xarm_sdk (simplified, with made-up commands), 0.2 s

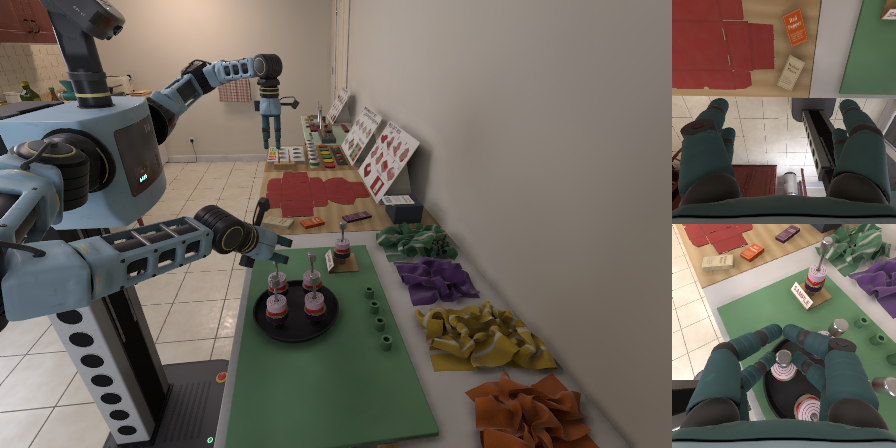R 416 -145 1027, 39 66 -64, 86 -51 0, 0, tips 19 -9 128, 19 6 127, -19 15 130, -19 -16 130. L 401 304 1170, 0 0 -100, 0 -100 0, 112, tips 19 66 131, 19 -66 131, -19 -66 131, -19 66 131. Base. Camera 455 -787 1444, 13 87 -48, 99 -14 2
right.set_servo_cartesian([416.2, -144.6, 1026.6, 179.6, -50.0, 59.7])
right.set_gripper_position(0)
right.move_thumb(18.6, -9.4, 127.8)
right.move_index(18.6, 6.5, 126.9)
right.move_middle(-18.6, 15.2, 130.2)
right.move_ring(-18.6, -16.0, 130.3)
left.set_servo_cartesian([401.4, 304.2, 1169.8, 179.9, 0.1, 0.0])
left.set_gripper_position(850)
left.move_thumb(18.6, 66.1, 131.0)
left.move_index(18.6, -66.1, 131.0)
left.move_middle(-18.6, -66.1, 131.0)
left.move_ring(-18.6, 66.1, 131.0)
base.move(0.0, 0.0, 0.0)

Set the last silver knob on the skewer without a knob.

right.set_servo_cartesian([416.4, -144.7, 1026.0, 180.4, -49.8, 59.1])
right.set_gripper_position(231)
right.move_thumb(18.6, -28.0, 130.9)
right.move_index(18.6, 27.1, 130.5)
right.move_middle(-18.6, 26.2, 130.7)
right.move_ring(-18.6, -26.5, 130.8)
left.set_servo_cartesian([401.6, 304.0, 1169.8, 179.9, 0.1, 0.0])
base.move(-0.1, -0.2, 0.0)
